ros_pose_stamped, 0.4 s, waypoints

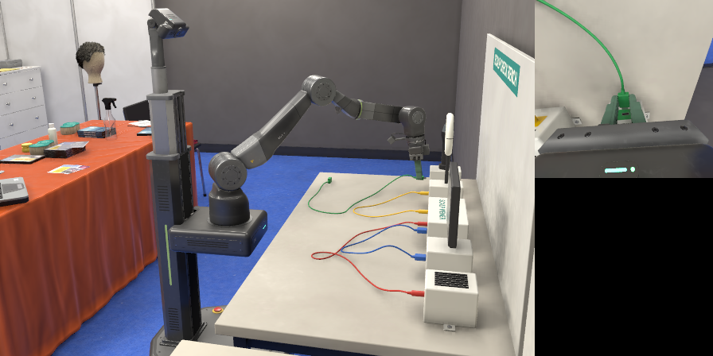R 717 305 856, 15 0 -99, 4 100 0, 19. Base. Camera 689 -1828 1472, -24 93 -28, 97 25 -3
pose: {position: {x: 0.7175, y: 0.3052, z: 0.8556}, orientation: {x: 0.018, y: 0.997, z: 0.001, w: 0.073}}
gripper: {position: 0.0188}
base: {forward: 0.0000, left: 0.0000, turn_left: 0.000}

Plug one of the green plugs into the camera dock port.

pose: {position: {x: 0.7269, y: 0.3039, z: 0.8556}, orientation: {x: 0.013, y: 0.998, z: 0.001, w: 0.069}}
gripper: {position: 0.0100}
base: {forward: 0.0001, left: 0.0003, turn_left: 0.000}
